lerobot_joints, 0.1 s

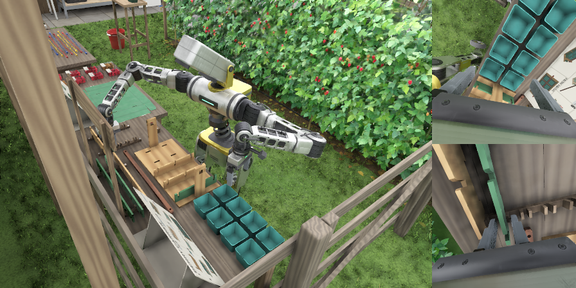R joints 92 75 -114 95 -91 68 -58, 402 -435 49, 0 0 -100, -97 22 0, 28. L joints 107 87 -88 132 104 -104 -38, 290 330 245, 0 0 -100, 100 10 0, 110. Torso joints 466. Base. Camera 1059 843 1105, -61 -50 -61, -66 75 4
{"right_j1.pos": 92.3, "right_j2.pos": 75.4, "right_j3.pos": -114.0, "right_j4.pos": 94.9, "right_j5.pos": -91.3, "right_j6.pos": 68.2, "right_j7.pos": -57.5, "right_grip.pos": 26, "left_j1.pos": 107.1, "left_j2.pos": 87.1, "left_j3.pos": -87.6, "left_j4.pos": 131.6, "left_j5.pos": 103.9, "left_j6.pos": -103.6, "left_j7.pos": -38.3, "left_grip.pos": 100, "t1.pos": 465.6, "forward.pos": 0.0, "left.pos": 0.0, "turn_left.pos": 0.0}

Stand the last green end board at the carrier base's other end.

{"right_j1.pos": 92.4, "right_j2.pos": 75.7, "right_j3.pos": -113.9, "right_j4.pos": 95.2, "right_j5.pos": -91.3, "right_j6.pos": 68.4, "right_j7.pos": -57.4, "right_grip.pos": 0, "left_j1.pos": 107.1, "left_j2.pos": 87.1, "left_j3.pos": -87.6, "left_j4.pos": 131.6, "left_j5.pos": 103.9, "left_j6.pos": -103.6, "left_j7.pos": -38.3, "left_grip.pos": 100, "t1.pos": 465.6, "forward.pos": -0.1, "left.pos": 0.0, "turn_left.pos": 0.0}
